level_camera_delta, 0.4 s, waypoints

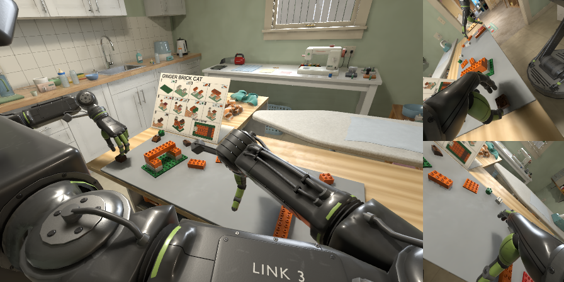R 71 407 419, -1 100 0, 46 0 89, 96, tips 15 -31 111, 21 124 112, 4 125 113, -12 125 110, -29 121 89. L -405 430 696, 3 100 -1, -88 3 47, 46, tips 15 -16 124, 24 -77 125, 6 -77 125, -10 -40 66, -21 -39 59. Base. Camera 490, -3 51 86, 100 6 0

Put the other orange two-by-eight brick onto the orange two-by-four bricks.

R574510440500500500500t500500500m500500500r500500500l500500500 L500500499500500500499t500500500i500499500m500500499r500500499l500500499 B500500500
